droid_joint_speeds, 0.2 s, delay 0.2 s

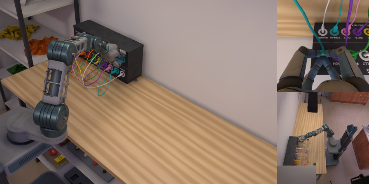R joints 67 -92 27 88 21 19 -34, 710 -4 180, 75 -2 -67, 49 70 53, 9, tips 0 -20 155, 20 0 156, 0 8 150, -9 0 151. Torso joints 571. Base. Camera -324 -940 1026, 63 48 -62, 64 -77 5

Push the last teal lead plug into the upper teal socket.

[0.34, -0.41, 0.01, 0.29, 0.06, -0.73, 0.13, 1.00, 0.000, 0.000, 0.000, 0.000, 0.000, 0.000, 0.000, 0.000, 0.000, 0.000, 0.000, 0.000, -0.007, 0.000, 0.000, 0.00]
